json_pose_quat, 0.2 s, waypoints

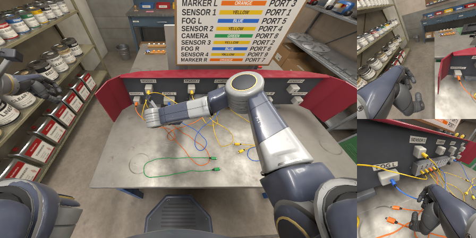R 529 44 884, 30 21 -93, 54 -84 -1, 16, tips 17 26 106, 17 69 108, 7 44 74, -10 40 66, -21 39 60. L 473 447 1104, 19 -33 -93, -87 -50 0, 15, tips 18 -26 106, 17 -69 107, 6 -44 74, -10 -41 66, -22 -40 59. Base. Head 0 52. Camera 109 2 1431, 61 0 -79, 0 -100 0
{"right": {"position": [0.529, 0.044, 0.884], "rotation": [0.059, -0.943, -0.275, -0.179], "gripper": 0.016, "thumb": [0.017, 0.026, 0.106], "index": [0.017, 0.069, 0.108], "middle": [0.007, 0.044, 0.074], "ring": [-0.010, 0.040, 0.066], "little": [-0.021, 0.039, 0.060]}, "left": {"position": [0.473, 0.447, 1.104], "rotation": [0.095, 0.850, -0.491, 0.166], "gripper": 0.015, "thumb": [0.018, -0.026, 0.106], "index": [0.017, -0.069, 0.107], "middle": [0.006, -0.044, 0.074], "ring": [-0.010, -0.041, 0.066], "little": [-0.022, -0.040, 0.059]}, "base": [0.000, 0.000, 0.000], "head": [-0.002, 0.908]}

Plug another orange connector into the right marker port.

{"right": {"position": [0.523, 0.085, 0.852], "rotation": [0.056, -0.936, -0.296, -0.182], "gripper": 0.015, "thumb": [0.017, 0.025, 0.106], "index": [0.017, 0.068, 0.108], "middle": [0.007, 0.044, 0.073], "little": [-0.022, 0.039, 0.059]}, "left": {"rotation": [0.097, 0.852, -0.486, 0.167], "index": [0.017, -0.069, 0.108], "middle": [0.006, -0.044, 0.073], "little": [-0.021, -0.040, 0.059]}, "base": [0.000, 0.000, 0.001], "head": [-0.005, 0.907]}
